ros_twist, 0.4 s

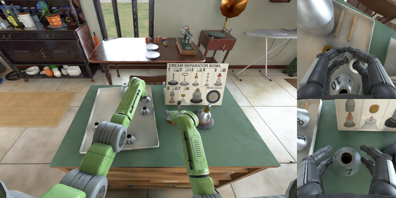R 600 -170 51, 71 3 -71, 4 -100 0, 70, tips 19 -43 147, 18 42 147, -18 46 146, -18 -45 147. L 755 55 56, 51 -2 -86, 32 -92 21, 0, tips 18 9 145, 18 -7 145, -18 -8 145, -18 8 145. Base. Camera 116 -1 693, 70 0 -72, 0 -100 0

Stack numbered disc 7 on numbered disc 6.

right_twist: {linear: {x: -0.001, y: -0.005, z: 0.204}, angular: {x: 0.00, y: 0.00, z: 0.00}}
right_gripper: {position: 0.069}
right_thumb: {thumb_x: 0.000, thumb_y: 0.000, thumb_z: 0.000}
right_index: {index_x: 0.000, index_y: 0.000, index_z: 0.000}
right_middle: {middle_x: 0.000, middle_y: -0.007, middle_z: -0.001}
right_ring: {ring_x: 0.000, ring_y: 0.004, ring_z: -0.001}
left_twist: {linear: {x: -0.052, y: -0.077, z: 0.080}, angular: {x: 0.08, y: 0.05, z: -0.37}}
left_gripper: {position: 0.000}
left_thumb: {thumb_x: 0.000, thumb_y: -0.006, thumb_z: 0.000}
left_index: {index_x: 0.000, index_y: 0.006, index_z: -0.001}
left_middle: {middle_x: 0.000, middle_y: 0.006, middle_z: -0.001}
left_ring: {ring_x: 0.000, ring_y: -0.004, ring_z: -0.001}
cmd_vel: {linear: {x: 0.000, y: 0.000}, angular: {z: 0.000}}
